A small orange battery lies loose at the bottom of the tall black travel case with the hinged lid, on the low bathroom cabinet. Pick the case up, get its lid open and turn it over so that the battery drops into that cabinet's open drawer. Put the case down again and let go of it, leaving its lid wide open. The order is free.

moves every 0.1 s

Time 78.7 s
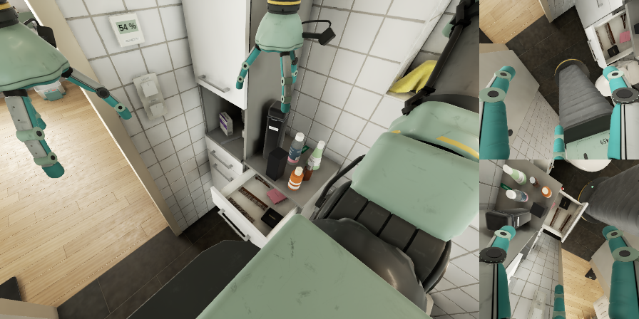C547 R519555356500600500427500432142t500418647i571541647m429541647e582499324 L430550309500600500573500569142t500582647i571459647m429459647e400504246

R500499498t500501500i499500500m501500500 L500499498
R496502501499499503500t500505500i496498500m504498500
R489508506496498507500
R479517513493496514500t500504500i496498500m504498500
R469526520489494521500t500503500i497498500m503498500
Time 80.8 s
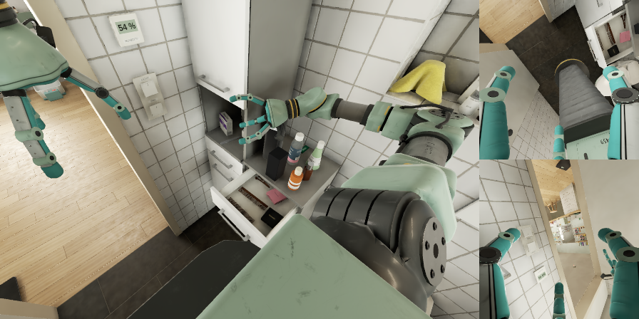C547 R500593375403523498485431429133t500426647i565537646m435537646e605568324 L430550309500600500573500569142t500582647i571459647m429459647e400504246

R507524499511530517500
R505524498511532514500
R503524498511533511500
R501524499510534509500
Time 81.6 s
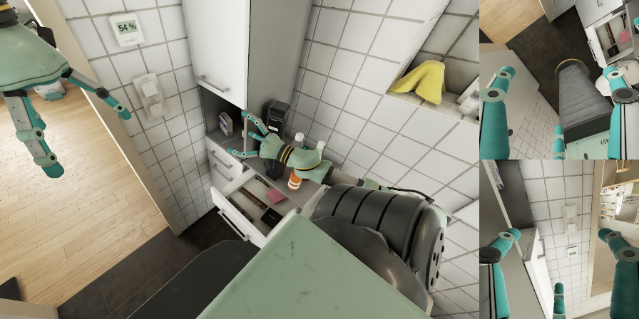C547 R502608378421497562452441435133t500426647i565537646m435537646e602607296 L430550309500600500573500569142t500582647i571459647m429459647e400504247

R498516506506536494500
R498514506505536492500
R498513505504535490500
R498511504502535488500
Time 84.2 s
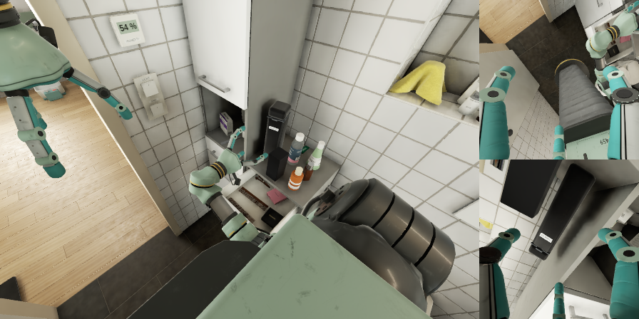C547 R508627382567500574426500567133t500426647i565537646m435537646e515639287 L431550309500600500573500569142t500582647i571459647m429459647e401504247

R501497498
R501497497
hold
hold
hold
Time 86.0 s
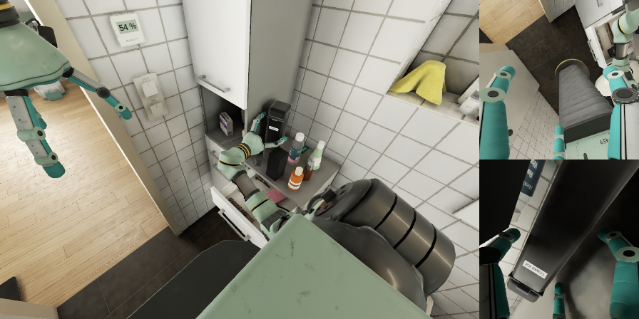C547 R531626406568500574426500568133t500426647i565537646m435537646e529636304 L431550309500600500573500569142t500582647i571459647m429459647e401504247

R510498509
hold
hold
hold
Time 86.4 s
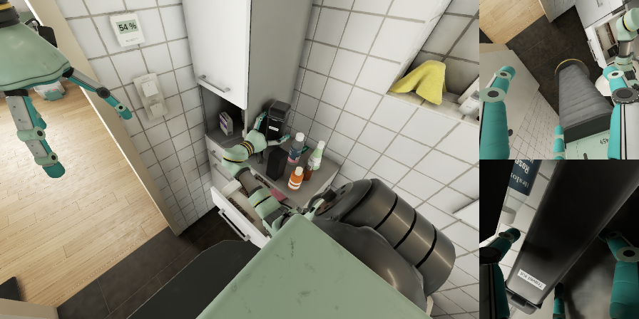C547 R533626409567500574426500567133t500426647i565537646m435537646e531635306 L431550309500600500573500569142t500582647i571459647m429459647e401504246

hold
Rt500505500i496498500m504498500
Rt500513500i489494500m511494500
hold
Ri490494500m510494500
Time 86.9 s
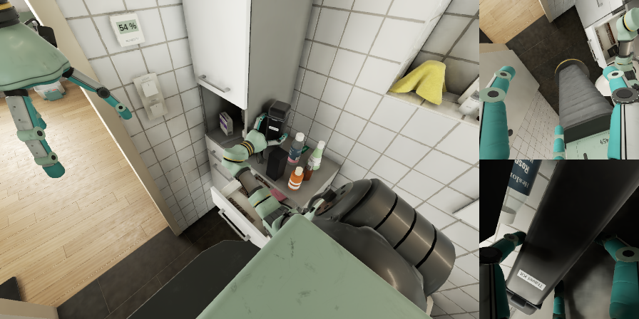C547 R533626409567500574426500567111t500437647i555532646m445532646e531635306 L431550309500600500573500569142t500582647i571459647m429459647e401504247

Rt500504500i490494500m511494500
Rt500503500i489494500m511494500
Rt500500501i489494500m511494500
Rt500492500i490494500m510494500
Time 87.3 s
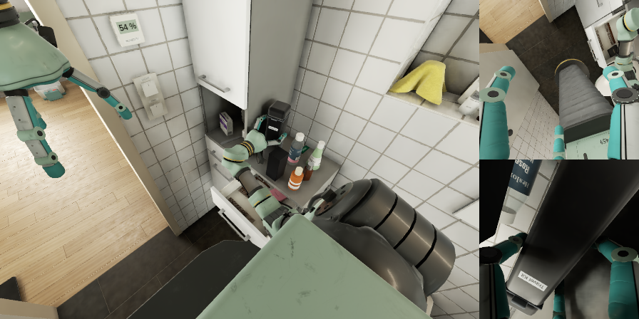C547 R533626409567500574426500567094t500438647i544526647m456526647e531635306 L431550309500600500573500569142t500582647i571459647m429459647e401504247

Rt500499500i499499500m501499500
Rt500511500i489493499m511493499
R500498498t500525499i478487495m521487495
Rt500529498i470482491m530482491
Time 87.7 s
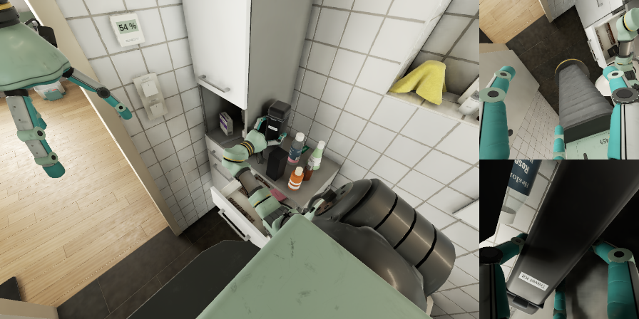C547 R533626409567500574426500567081t500442647i536524646m464524646e531635306 L431550309500600500573500569142t500582647i571459647m429459647e401504247

hold
Rt500531495i473479488m528479488
Ri475480489
hold
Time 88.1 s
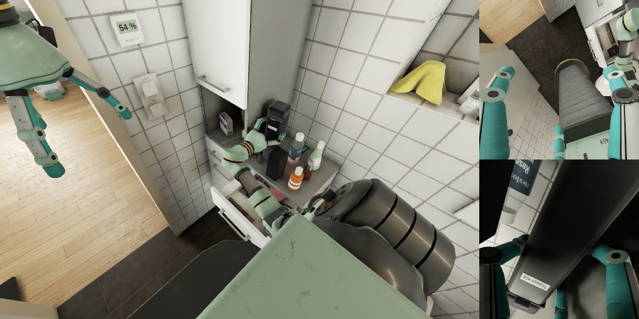C547 R533626409567500574426500567073t500444646i531525645m470525645e531635306 L431550309500600500573500569142t500582647i571459647m429459647e401504247

R500497499
R499491498 L500499499
R497484497 L501499500501501501500
R489476489e493499502 L502500501502501501500
R479471480i478479490m521477489 L503500502503502502500
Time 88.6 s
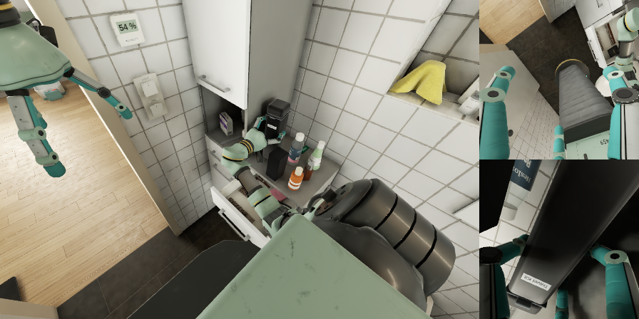C547 R532624408567500574426500567072t500445646i529524645m472525645e530635306 L431550310500600500573500568142t500582647i571459647m429459647e401504247

R466470467 L503501502503502502500
R455471457 L503501503503502503500
R448472450 L502501503504502503500
R444472447500500498500 L503501505504503503500
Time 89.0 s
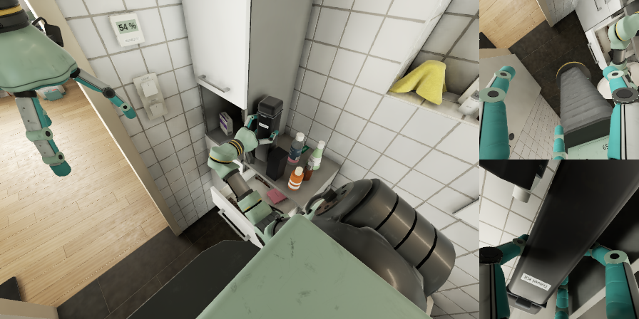C547 R521616398567501574426500567072t500445646i529524645m472525645e522636301 L431551311497600503575500567142t500582647i571459647m429459647e402504247

R445469449500500495500i479479490m521476489e461499479 L506502509507505505500
R447465452499499492500e466497484 L509505516509507508500
R453462460498499489500 L514509526515510513500
R459462469497498487500 L518512534519513516500
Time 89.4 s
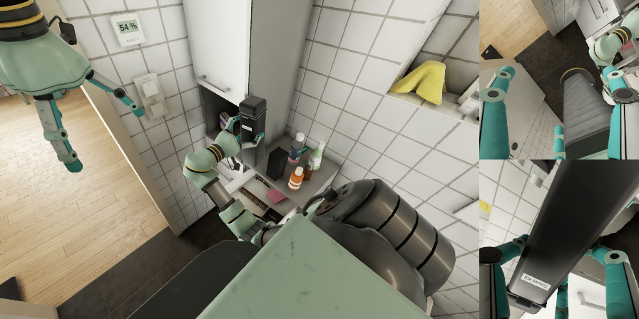C547 R505607384566497575426505567072t500444646i529524645m472525645e512636295 L433552316491599512578500562142t500582647i571459647m429459647e404504249

R465463478496498485500m520475489 L521514541522516518500
R468464484495498485500 L523514544524517519500
R470466488495498484500 L524515545524517519500
R471466490494498484500 L524515546525518519500
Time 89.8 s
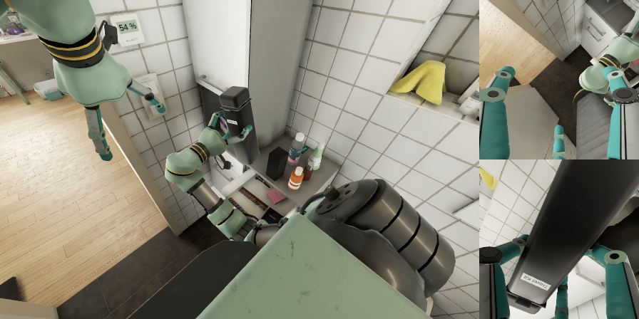C547 R494596378564491576426520564072t500444646i528524645m471525645e506634296 L439557330476590536587503549142t500582647i571459647m429459647e408506255

R472467490494498484500 L524515546525518518500
R472467490494498484500 L525516545526518517500
R474469490494499486500 L524516541524517515500e510524521
R477471490495499487500i480478490m520474489 L522515536522516513500e507525519
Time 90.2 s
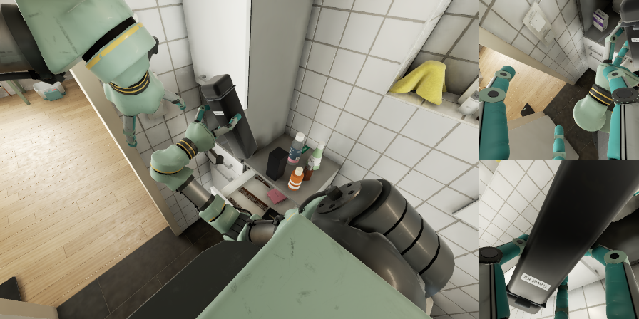C547 R486587376561486578429536561072t500444646i528524645m471525645e502631299 L446561344470573562593510534142t500582647i571459647m429459647e412511261

R481476492496499490500 L518512529517513511500e505523516
R485481493497499492500 L514509522513510508500e504519513
R491487495 L509505513509507505500e502513508
R495492496 Le500508504
